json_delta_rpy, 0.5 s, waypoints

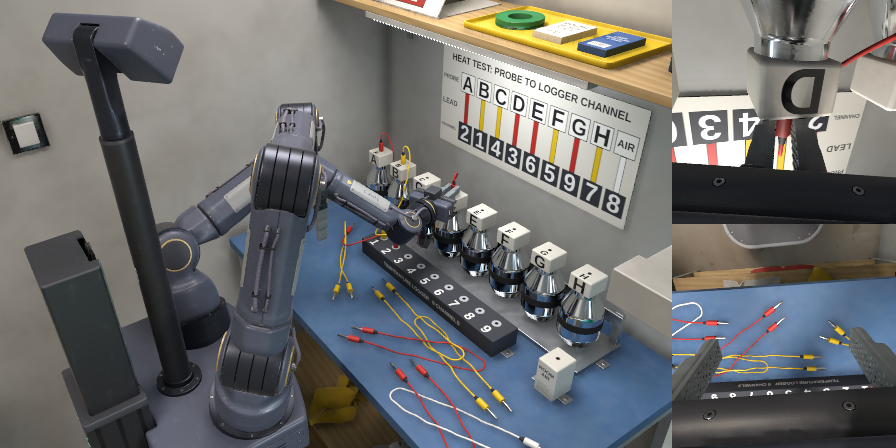R 306 32 346, 0 0 -100, 0 100 0, 110. L 785 105 222, 96 29 -1, -29 96 0, 13. Base. Camera -215 -931 1030, 44 72 -54, 83 -55 -5

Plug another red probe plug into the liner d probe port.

{"right": {"position": {"x": 0.9, "y": 0.0, "z": -0.2}, "rotation": {"roll": -0.1, "pitch": 0.1, "yaw": 0.0}}, "left": {"position": {"x": -15.9, "y": -5.0, "z": 1.4}, "rotation": {"roll": 0.0, "pitch": 0.1, "yaw": 0.0}, "grip": 0.23}}
